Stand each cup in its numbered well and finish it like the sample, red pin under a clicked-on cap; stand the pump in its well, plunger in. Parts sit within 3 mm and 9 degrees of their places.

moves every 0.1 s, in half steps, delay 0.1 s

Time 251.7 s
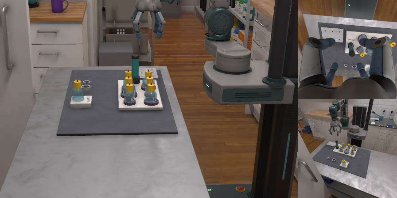C523 R499630745499600500441499419100t500441658i559500658m500559657r441500657e571550748

hold
hold
R500500500
hold
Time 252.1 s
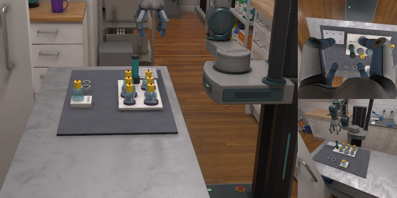C523 R500629745499600500441499419100t500441658i559500658m500559657r441500657e571550748

hold
hold
hold
hold
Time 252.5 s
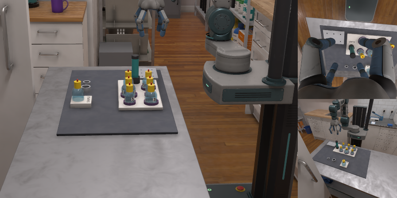C523 R500629745499600500441499419100t500441658i559500658m500559657r441500657e571550748

hold
hold
hold
hold
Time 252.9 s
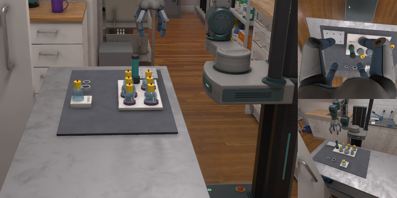C523 R500629745499600500441499419100t500441658i559500658m500559657r441500657e571550748

done
